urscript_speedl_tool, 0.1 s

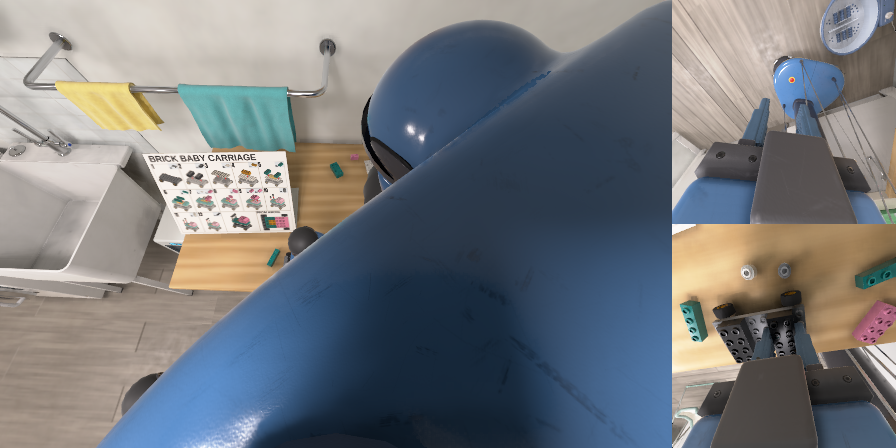R -81 777 202, -1 100 1, 100 1 -4, 31. L -328 736 -106, 0 100 0, 60 0 80, 40. Base. Head -53 66. Camera 826, 0 91 41, 100 0 0

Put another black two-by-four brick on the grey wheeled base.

speedl(in_tool([0.000, 0.000, 0.000, 0.00, 0.00, 0.00]), a=5) # right
rq_move(255) # right
speedl(in_tool([0.000, 0.000, 0.000, 0.00, 0.00, 0.00]), a=5) # left
rq_move(145) # left
set_base([0.000, 0.000, 0.00])
set_head([0.00, 0.00])
